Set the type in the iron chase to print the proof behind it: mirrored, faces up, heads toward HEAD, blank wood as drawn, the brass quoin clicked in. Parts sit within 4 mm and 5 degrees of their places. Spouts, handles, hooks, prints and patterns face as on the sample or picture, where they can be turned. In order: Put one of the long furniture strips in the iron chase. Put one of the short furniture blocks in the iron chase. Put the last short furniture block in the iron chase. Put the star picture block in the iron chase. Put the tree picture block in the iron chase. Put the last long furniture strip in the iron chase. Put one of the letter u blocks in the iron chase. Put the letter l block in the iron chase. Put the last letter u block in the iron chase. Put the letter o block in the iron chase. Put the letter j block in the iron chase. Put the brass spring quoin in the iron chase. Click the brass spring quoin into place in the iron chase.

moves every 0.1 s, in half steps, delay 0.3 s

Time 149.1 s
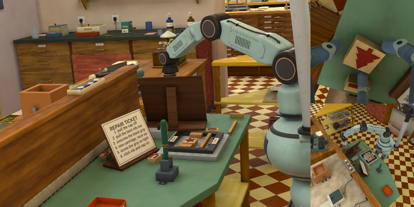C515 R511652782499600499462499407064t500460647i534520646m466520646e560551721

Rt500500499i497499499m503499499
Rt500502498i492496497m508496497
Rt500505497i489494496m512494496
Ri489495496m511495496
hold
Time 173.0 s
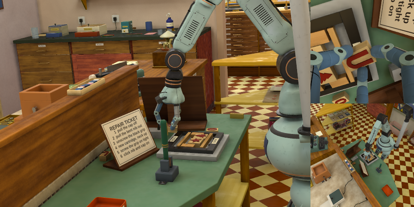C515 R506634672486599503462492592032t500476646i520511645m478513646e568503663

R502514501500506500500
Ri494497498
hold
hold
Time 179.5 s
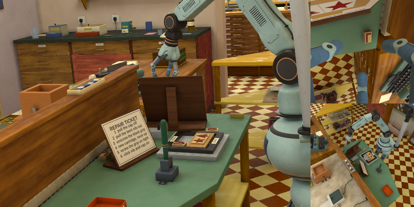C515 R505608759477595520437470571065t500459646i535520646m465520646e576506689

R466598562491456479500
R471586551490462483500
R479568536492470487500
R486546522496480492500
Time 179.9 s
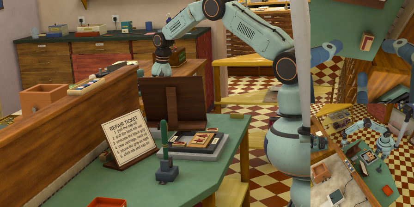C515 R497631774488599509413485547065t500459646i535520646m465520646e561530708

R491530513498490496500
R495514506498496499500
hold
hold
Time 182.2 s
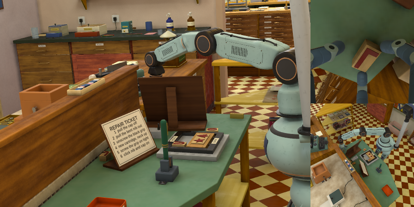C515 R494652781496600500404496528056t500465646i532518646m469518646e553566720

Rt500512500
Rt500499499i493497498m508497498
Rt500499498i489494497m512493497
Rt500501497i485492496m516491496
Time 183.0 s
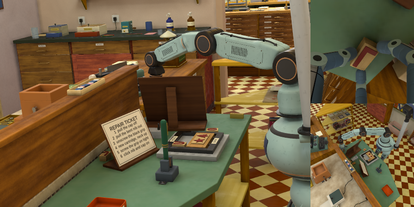C515 R494652781496600500404496528039t500483645i530514646m471513647e553566720

hold
R500486500m514497496
R500470500
R502450497502500501500
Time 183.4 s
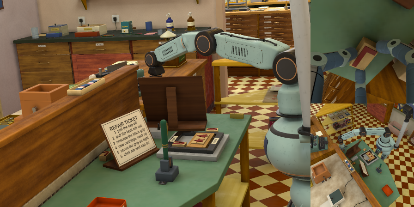C515 R494652781496600500404496528039t500483645i530514646m471513647e553566720

R506434492503496502500
R513414475510490507500
R523404455515484513500
R530398438520480517500
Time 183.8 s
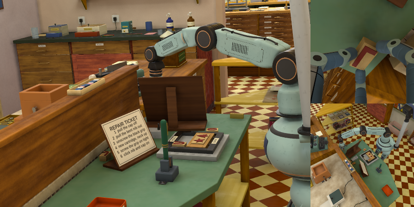C515 R494644781495600501404495528039t500483645i530514646m471513647e554561719

R535400427523476516500
R537404421521474512500
R536404420519474508500
R534406418515472503500
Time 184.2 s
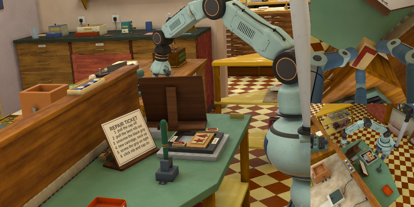C515 R498623771484598513403482513039t500483645i530514646m471513647e561530707

R532408417510470500500
R530412411505470496500
R526422403505468494500
R521446392503464492500
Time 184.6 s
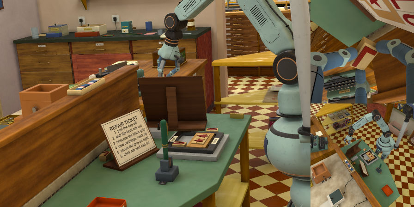C515 R506602753474594523404476490039t500483645i530514646m471513647e576505688

R518472382501462491500i485497496
R516508381501462491500
R514542384501462491500
R513568393501462488500
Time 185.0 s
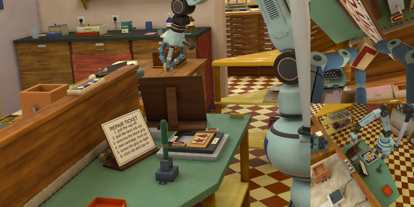C515 R511587727472594519410481461039t500483645i530514646m471513647e593493669

R510580401499462487500
R507588409497462488500
R507592411496460485500
R506594413494460484500m515497496
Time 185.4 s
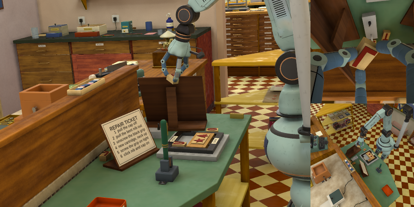C515 R514597706474595514421487439039t500483645i530514646m471513647e597491664

R504592416492460480500
R502590422491460479500
R500584428488464482500
R501572444491472486500
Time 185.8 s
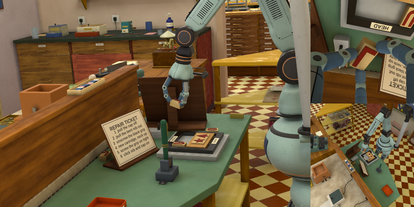C515 R515618686482598505442494419039t500483645i530514646m471513647e587494665

R502558457493478490500
R500540473495486494500
R501526486495492496500
R500514493
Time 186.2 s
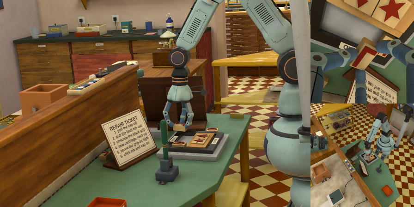C515 R516635672495600496463494407039t500483645i530514646m471513647e571502665

hold
R500500500500500500500m515498496
hold
hold
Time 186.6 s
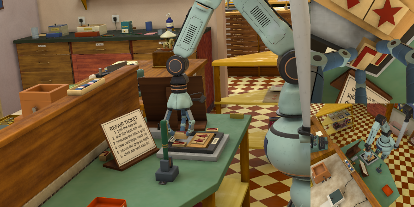C515 R516640668498600493468493406039t500483645i530514646m471513647e565505665

R499504502
R499510502t500502499m515497495
R500512500
R500512500
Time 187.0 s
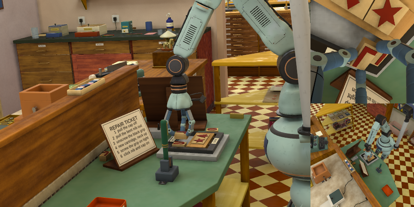C515 R516640669498600493468493406039t500483645i530514646m471514647e565505665

R500512500
R500512500
R499510502
R497508500
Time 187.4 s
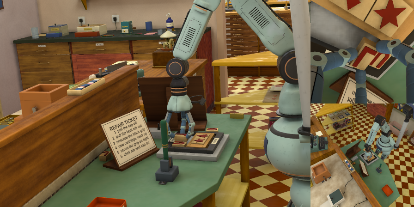C515 R516643669498600493468493406039t500483645i530514646m471513647e563507665

R496504495
R497502490
hold
R500500497
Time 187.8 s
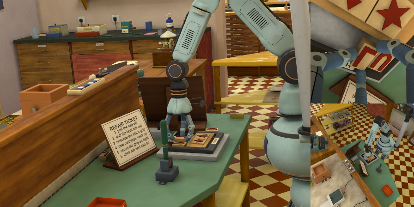C515 R515645669498600493468493406039t500483645i530514646m471513647e561508666

hold
hold
Rt500502499i489497497m511498497
Rt500501500i496499499m504499499
Rt500499500i501501500m499501500
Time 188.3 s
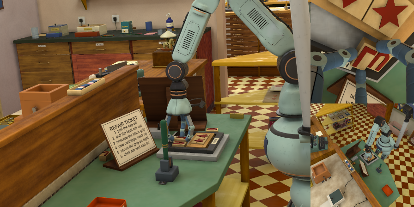C515 R515645667498600493468493406039t500483645i530514646m471514647e561508665

Rt500497500i503502500m497502500
Rt500495500i504503500m496503500
Rt500481501i510508500m490508500
Rt500482501i506506500m494506500
Rt500486501i501503500m499502500
Ri496499500m503500500
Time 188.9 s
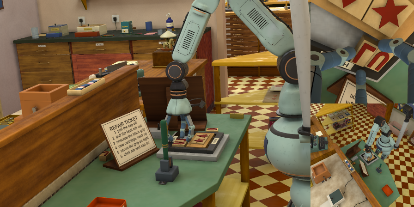C515 R515645668498600493468493406048t500479645i534516647m468516647e561508665

hold
Rt500499500i497499500
hold
hold
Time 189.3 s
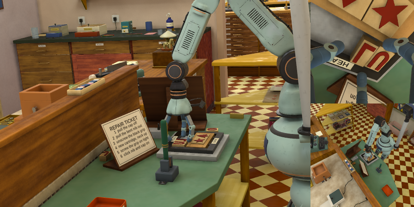C515 R515645668498600493468493406065t500462646i537520647m465520647e561508665

R500488500
R500472500
R496452505502506501500
R493440513502514504500
R487446525505532511500
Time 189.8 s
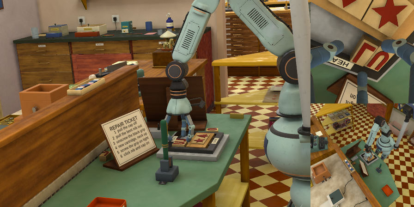C515 R515644668498600493468493406063t500461646i535520647m466520647e562508665

R479462536506550516500
R473476545504558518500
R472486549503562520500
R471492551500562520500
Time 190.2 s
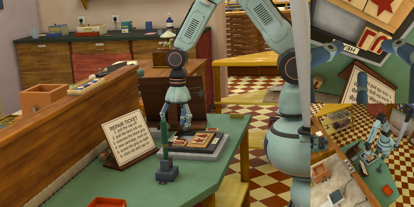C515 R513633670493600495456493410063t500461646i535520647m466520647e570502664

R469496549496564519500
R469498549493564517500
R468500551489564515500
R467500550488564513500
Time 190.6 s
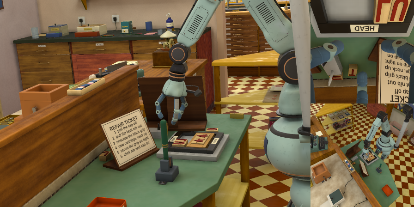C515 R507629681479598504422485439063t500461646i535520647m466520647e574500666

R465502549486564512500
R465502549485564511500
R463502548483564513500
R458502544483564513500
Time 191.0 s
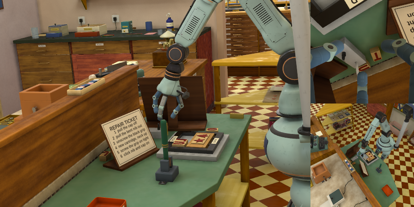C515 R500629692471595509405472484063t500461646i535520647m466520647e571502670

R456506540483562513500
R455508539482562514500
R453510538481562516500
R450516535482562519500
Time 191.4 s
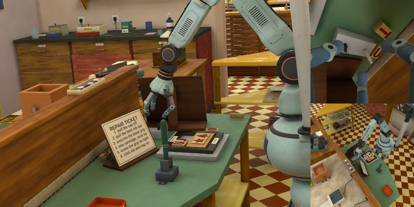C515 R491629703468594512413465534063t500461646i535520647m466520647e566506674

R448522531480560520500
R450528528480556520500
R456532527483552520500
R465534524486542517500
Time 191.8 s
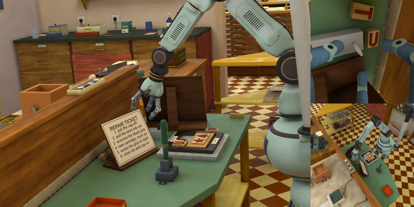C515 R480632711463592515443465574063t500461646i535520647m466520647e560512678

R472534522487532515500
R481530516492524511500
R489522512495516506500
R495512504
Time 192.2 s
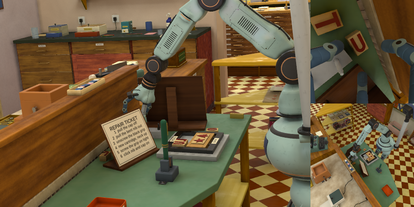C515 R470638718457588518481471594063t500461646i535520647m466520647e553520681

hold
hold
hold
R497512500499500502500
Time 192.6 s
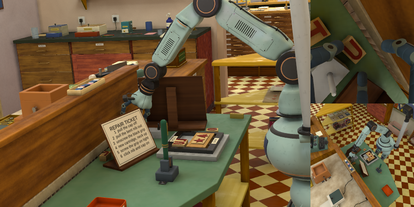C515 R467643720455587520495475597063t500461646i535520647m466520647e550525683

R493522500
R490526503
R490522503
R496518502
